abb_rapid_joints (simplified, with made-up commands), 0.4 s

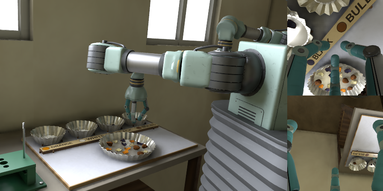R joints 103 23 -84 104 -117 121 132, 448 -64 259, 0 0 -100, 0 100 0, 142, tips 0 -82 147, 71 41 147, -71 41 147. L joints 88 50 -97 98 -121 91 -66, 526 277 79, 7 -6 -100, 5 -100 6, 25, tips 0 20 146, 17 -10 146, -18 -10 147. Torso joints 346. Base. Camera -560 646 468, 91 -33 -24, -32 -94 9
T_ROB_R: MoveAbsJ [102.9,22.8,-84.1,104.0,-117.0,120.6,131.6], v10, fine, tool0;
T_ROB_R: g_MoveTo 142.1;
T_ROB_R: Set_thumb [0.0,-81.8,146.7];
T_ROB_R: Set_index [70.7,40.8,146.7];
T_ROB_R: Set_middle [-70.7,40.8,146.7];
T_ROB_L: MoveAbsJ [87.9,50.0,-97.2,97.8,-120.5,90.6,-65.7], v10, fine, tool0;
T_ROB_L: g_MoveTo 24.8;
T_ROB_L: Set_thumb [0.0,20.4,146.5];
T_ROB_L: Set_index [17.4,-10.2,146.4];
T_ROB_L: Set_middle [-17.8,-10.4,146.5];
Set_torso [346.3];
Set_base [0.0,0.0,0.0];

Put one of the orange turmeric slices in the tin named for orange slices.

T_ROB_R: MoveAbsJ [102.9,22.8,-84.1,103.9,-117.1,120.6,131.6], v10, fine, tool0;
T_ROB_L: MoveAbsJ [89.4,61.4,-100.2,115.4,-123.9,94.4,-63.5], v300, fine, tool0;
T_ROB_L: g_MoveTo 25.1;
T_ROB_L: Set_thumb [0.0,20.5,146.5];
T_ROB_L: Set_index [17.3,-10.2,146.4];
T_ROB_L: Set_middle [-18.0,-10.4,146.5];
Set_base [0.0,0.1,0.0];
